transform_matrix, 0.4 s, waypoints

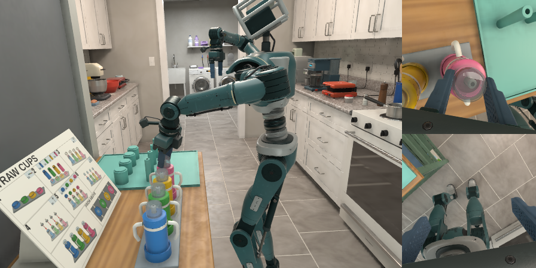R 316 -156 371, 0 0 -100, 0 -100 0, 110. L 269 518 150, 31 -17 -94, 1 -98 18, 40. Base. Camera -205 1281 522, 38 -87 -30, -92 -39 -3
right matrix: 1.000 -0.001 -0.002 0.316 -0.001 -1.000 0.001 -0.156 -0.002 -0.001 -1.000 0.371; gripper: 0.110
left matrix: 0.950 0.013 0.313 0.269 0.068 -0.984 -0.166 0.518 0.305 0.178 -0.935 0.150; gripper: 0.040
base: 0.000 0.000 0.000

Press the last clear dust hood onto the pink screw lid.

right matrix: 1.000 -0.001 -0.002 0.316 -0.001 -1.000 0.002 -0.156 -0.002 -0.002 -1.000 0.371
left matrix: 0.951 0.012 0.309 0.269 0.014 -1.000 -0.004 0.517 0.309 0.008 -0.951 0.147; gripper: 0.025
